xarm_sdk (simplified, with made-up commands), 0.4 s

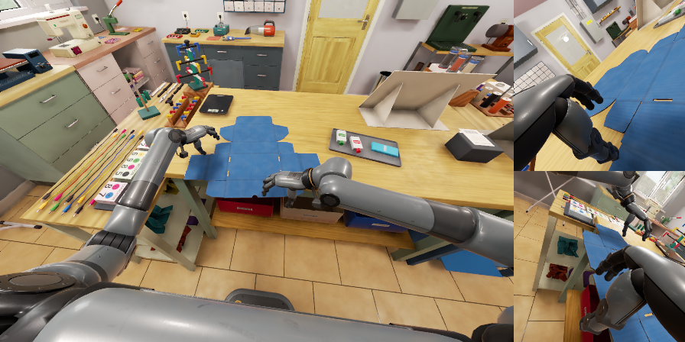R 442 -25 42, -8 21 -97, 42 90 16, 72, tips 17 2 124, 28 91 125, 6 91 125, -17 92 121. L 680 285 48, 35 -22 -91, -78 48 -41, 72, tips 16 -2 124, 28 -91 125, 6 -91 125, -17 -91 121. Base. Head 7 50. Camera 125 10 562, 64 7 -77, 11 -99 0
right.set_servo_cartesian([442.4, -24.6, 41.8, 170.8, -9.2, 156.5])
right.set_gripper_position(639)
right.move_thumb(16.8, 2.2, 124.0)
right.move_index(27.6, 90.6, 125.1)
right.move_middle(5.6, 91.2, 124.6)
right.move_ring(-16.6, 91.6, 121.1)
left.set_servo_cartesian([679.7, 285.3, 47.6, -156.0, -0.2, -121.6])
left.set_gripper_position(642)
left.move_thumb(16.3, -2.2, 123.9)
left.move_index(27.6, -91.1, 125.0)
left.move_middle(5.6, -91.2, 124.6)
left.move_ring(-16.6, -91.3, 121.0)
base.move(0.0, 0.0, 0.0)
head.move(6.5, 50.3)

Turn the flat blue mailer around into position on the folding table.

right.set_servo_cartesian([524.8, -60.0, 44.8, 178.0, -8.2, 135.9])
right.set_gripper_position(646)
right.move_thumb(17.1, 2.0, 124.0)
right.move_index(27.5, 90.4, 125.0)
right.move_middle(5.6, 91.3, 124.6)
right.move_ring(-16.8, 91.7, 121.1)
left.set_servo_cartesian([666.8, 286.7, 47.1, -166.7, -2.5, -108.3])
left.set_gripper_position(644)
left.move_thumb(16.4, -2.0, 123.9)
left.move_index(27.4, -91.3, 125.0)
left.move_middle(5.6, -91.4, 124.6)
left.move_ring(-16.9, -91.1, 121.0)
